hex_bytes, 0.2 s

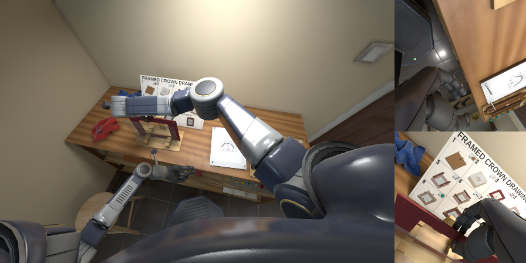R -251 543 430, 1 100 0, 17 0 99, 15, tips 15 32 124, 24 61 126, 6 62 125, -10 40 66, -22 39 59. L -29 676 203, 99 -4 14, -4 -100 0, 31, tips 15 -24 124, 24 -70 125, 7 -70 126, -10 -40 66, -21 -39 60. Base. Head -13 57. Camera 1556, 0 84 54, 100 0 0

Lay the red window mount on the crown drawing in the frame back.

800800800800800800EBE80181B8018017CD8028007D58018008008008008008007FE7FA7FF800800800ACF800800800800800800800800800800800800800800800800800800800800
